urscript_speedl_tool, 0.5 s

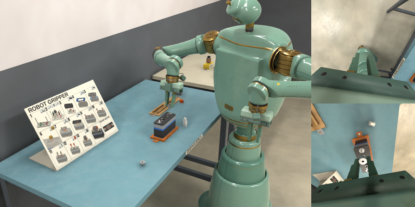R 60 699 1539, -11 98 -16, 85 1 -52, 22. L 374 659 1116, -1 100 0, -85 0 53, 23. Base. Camera 845, -1 41 91, 100 2 0

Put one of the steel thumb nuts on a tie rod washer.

speedl(in_tool([0.016, -0.003, 0.040, -0.01, -0.01, 0.00]), a=5) # right
rq_move(228) # right
speedl(in_tool([0.000, 0.000, 0.000, 0.00, 0.00, 0.00]), a=5) # left
rq_move(202) # left
set_base([0.000, 0.000, 0.000])
